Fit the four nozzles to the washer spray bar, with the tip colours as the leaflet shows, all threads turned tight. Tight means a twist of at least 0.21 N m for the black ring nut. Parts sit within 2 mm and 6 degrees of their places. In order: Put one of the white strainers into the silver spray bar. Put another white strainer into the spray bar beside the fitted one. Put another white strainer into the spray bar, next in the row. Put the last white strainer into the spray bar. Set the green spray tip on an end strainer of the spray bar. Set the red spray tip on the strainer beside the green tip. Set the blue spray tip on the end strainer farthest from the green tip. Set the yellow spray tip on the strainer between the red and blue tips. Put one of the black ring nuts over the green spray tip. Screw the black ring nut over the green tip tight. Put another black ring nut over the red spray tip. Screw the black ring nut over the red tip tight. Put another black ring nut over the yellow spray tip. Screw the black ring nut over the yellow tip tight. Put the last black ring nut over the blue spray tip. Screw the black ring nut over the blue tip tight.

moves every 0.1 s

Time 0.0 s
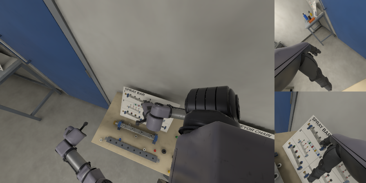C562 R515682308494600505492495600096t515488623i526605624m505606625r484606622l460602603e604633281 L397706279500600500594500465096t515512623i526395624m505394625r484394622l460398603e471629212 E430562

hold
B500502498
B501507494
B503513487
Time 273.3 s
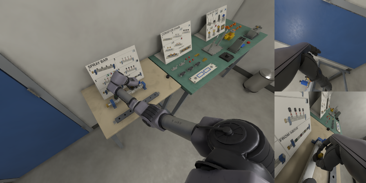C556 R489685378500600501586499550011t511528624i522564626m505545563r488543556l472540551e517638299 L374687206433572482565545439096t515512623i526395624m505394625r484394622l460398603e472654135 E447556

hold
hold
hold
hold
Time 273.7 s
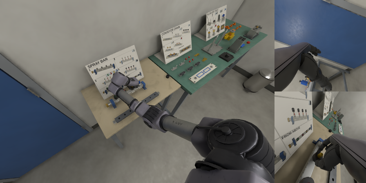C556 R489685378499600501580500560012t513527624i522564626m505545563r488543556l472540551e519640298 L374687206434572482566545439096t515512623i526395624m505394625r484394622l460398603e472654135 E447556

R499500500499505500500
R498500500499509500500
R498501500499511500500
R498501500500511501500t512536485
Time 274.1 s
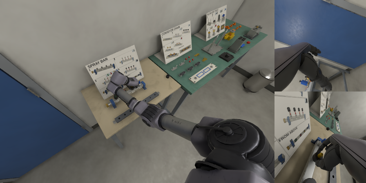C556 R489679379500600501586500552012t511527624i522564626m505545563r488543556l472540551e518632300 L375681206434572481566545439096t515512623i526395624m505394625r484394622l460398603e474648135 E447556

R499500500500511501500
R499500500499511500500
R499500500499511500500
R499500499499511500500t515536485
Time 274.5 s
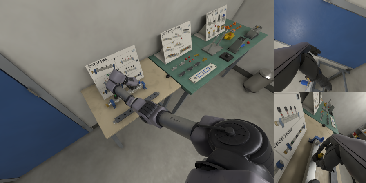C556 R489679379500600502593500538011t510528623i522564626m505545563r488543556l472540551e514628303 L375681206434572481566545439096t515512623i526395624m505394625r484394622l460398603e474648135 E447556

R499500499499507500500
hold
Rt517536484
hold
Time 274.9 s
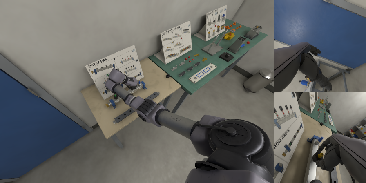C556 R489679379500600501594500533011t510528623i522564626m505545563r488543556l472540551e513626304 L375681206434572481566545439096t515512623i526395624m505394625r484394622l460398603e474648135 E447556

Rt513528490i498471486
Rt504510498i499489497
Rt499500500i500501500
Rt499500500
